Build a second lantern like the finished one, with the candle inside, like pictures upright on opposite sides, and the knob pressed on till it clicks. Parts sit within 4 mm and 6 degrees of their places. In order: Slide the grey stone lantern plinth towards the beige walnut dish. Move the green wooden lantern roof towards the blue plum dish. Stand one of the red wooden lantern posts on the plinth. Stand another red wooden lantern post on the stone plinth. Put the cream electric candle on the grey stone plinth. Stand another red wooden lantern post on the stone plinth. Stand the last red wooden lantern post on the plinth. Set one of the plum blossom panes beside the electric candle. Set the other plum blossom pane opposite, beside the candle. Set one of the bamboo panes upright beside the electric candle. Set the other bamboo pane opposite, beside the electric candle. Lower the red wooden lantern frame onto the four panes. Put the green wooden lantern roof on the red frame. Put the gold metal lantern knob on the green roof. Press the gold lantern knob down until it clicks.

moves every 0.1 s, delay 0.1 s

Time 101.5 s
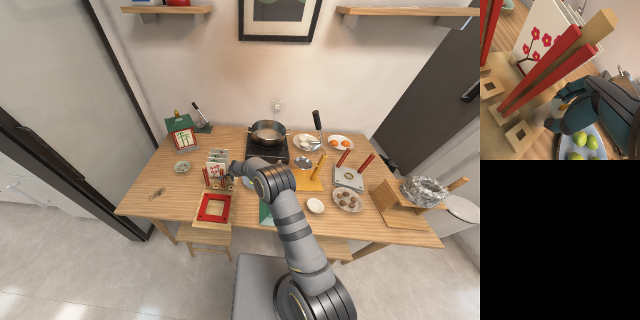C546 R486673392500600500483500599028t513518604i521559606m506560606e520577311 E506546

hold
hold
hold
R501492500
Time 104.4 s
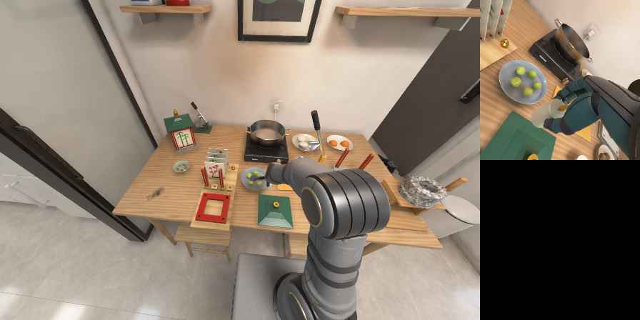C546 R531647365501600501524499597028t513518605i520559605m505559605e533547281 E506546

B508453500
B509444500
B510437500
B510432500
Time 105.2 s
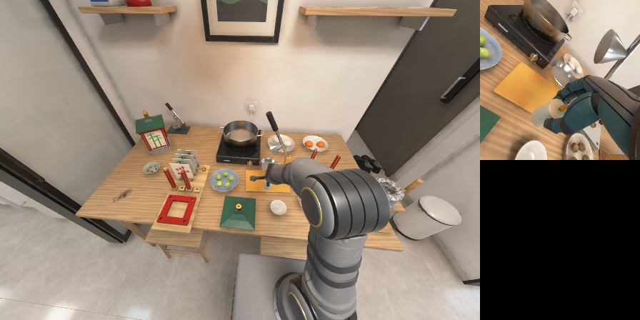C546 R531647365500600501524499597028t513518605i520559605m505559605e530547281 E506546

B510434500
B509440500
B508448500
B507458500
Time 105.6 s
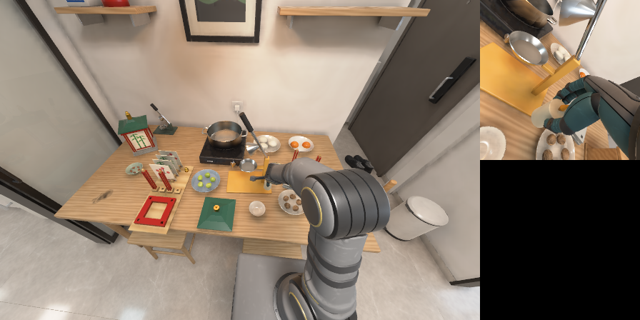C546 R531647365500600501524499597028t513518605i520559605m505559605e531547281 E506546

B505468500
B503479500
B501490500
hold
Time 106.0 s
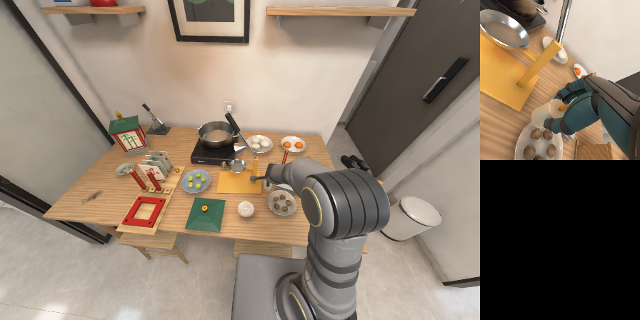C546 R531647365500600501524499597028t513518605i520559605m505559605e532547281 E506546

hold
hold
R501500500500501500500
hold
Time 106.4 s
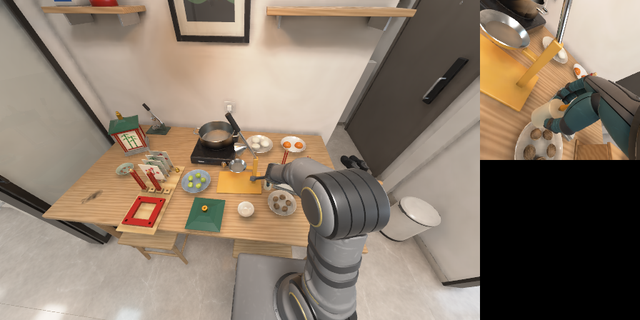C546 R531647365500600501524499597028t513518605i520559605m505559605e534547281 E506546

hold
hold
R506502504500502500500
R513505510500504500500
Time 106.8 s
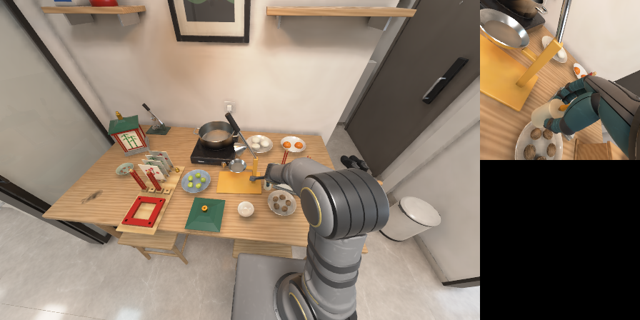C546 R531647365500600501524499597028t513518605i520559605m505559605e533547281 E506546

R526510519500507501500
R536514527500510501500
R544517533500512501500
R547518536500513501500
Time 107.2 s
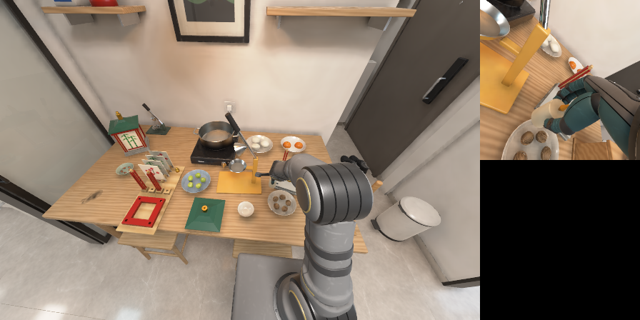C546 R540651371500600501533500594028t513518605i520559605m505559605e534550287 E506546

R548518537500514501500
R549518537500514501500
R548518537500514501500
R546518536500513501500
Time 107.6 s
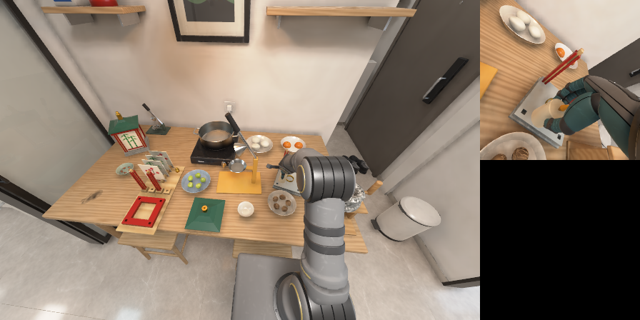C546 R556658384499600500548501587028t513518605i520559605m505559605e539558300 E506546

R540518531500512501500
R532518524500509500500
R520517514501506500500
R510514507
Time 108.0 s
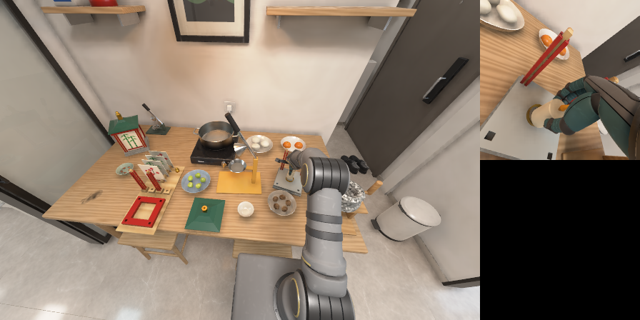C546 R569664395498600499560502580028t513518605i520559605m505559605e546569310 E506546

R503509502
hold
Rm501491498
hold
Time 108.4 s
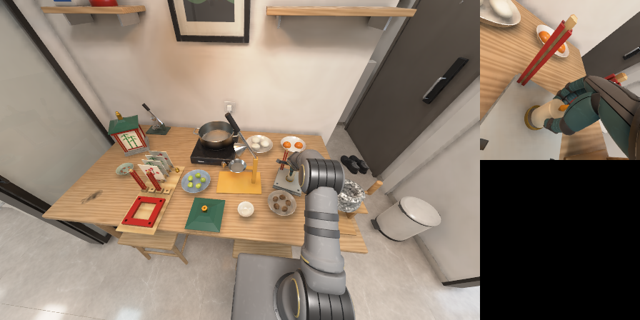C546 R571667396498600500561501579028t513518605i520559605m505559605e547572312 E506546

hold
hold
hold
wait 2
R499500501499500498500
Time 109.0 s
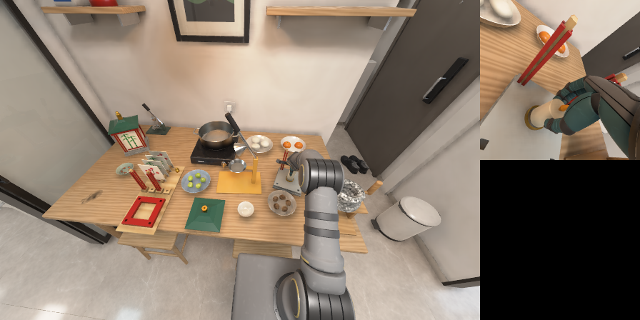C546 R571667396498600501561501579029t512518605i520559605m506560606e546572312 E506546

R498501502498500497500
R498505502498500497500
R500507502499500498500
R501510500
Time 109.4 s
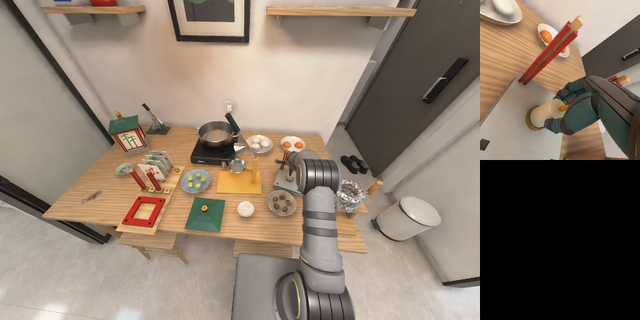C546 R570668396501600499561501579029t512518605i520559605m506560606e545573313 E506546

R501510500
Rt502521494m499490496
R500503500
hold
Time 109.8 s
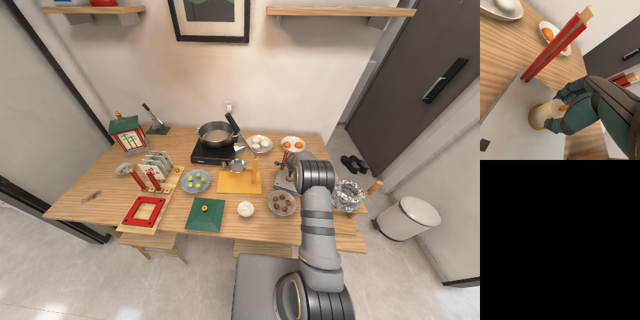C546 R571671396501600499561500579028t512518605i520559605m506559606e544575314 E506546

hold
Rt502516496i499492498m500493498
Rt501506499i500497499m500497499
R500500500t500499500i500501500m500501500
Rt500499500i500501500m500501500
Rt500498500i500502500m500502500
Rt500498500i500502500m500502500
Rt500495500i500506500m500506500
Rt500493500i500508500m500508500
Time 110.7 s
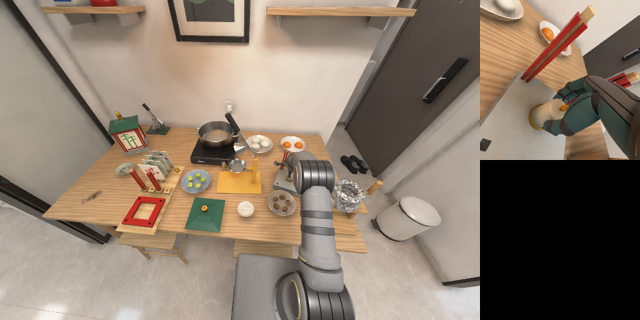C546 R570671396501600499561500579035t512515605i520562605m505562605e544575314 E506546

Rt500495500m500506500
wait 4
R501499500t501500500
R501498500
R501496500
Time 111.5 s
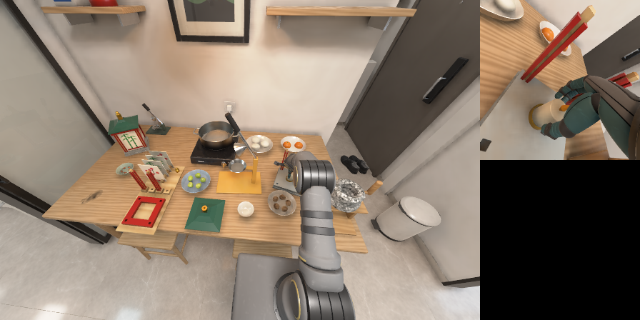C546 R570671396501600499561500579047t512509605i520569605m505569606e544575314 E506546

R500492500
R499480499
R496467497500499500500
R485460490500497500500
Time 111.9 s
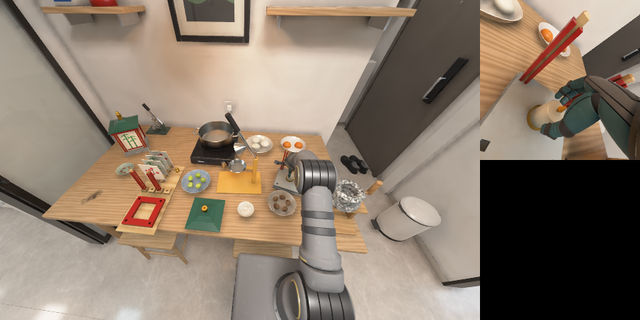C546 R570669396501600499561500579047t513509605i520569605m505569606e544574313 E506546

R472461481500495500500
R458466473500492500500
R452469469500491500500
R449471467499490500500e487468464
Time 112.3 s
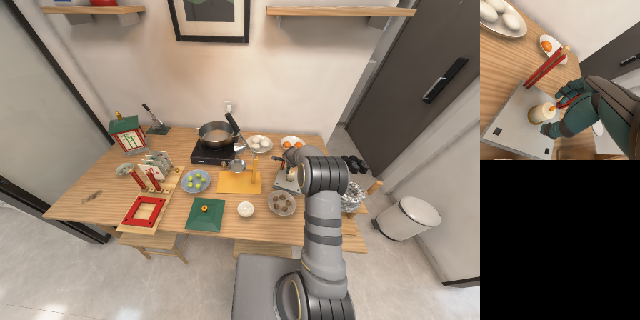C546 R562655391501600499557500582047t513509605i520569605m505569606e542563305 E506546

R449472466499491501500
R447473467499490501500
R445475468500490501500
R443479470500490500500
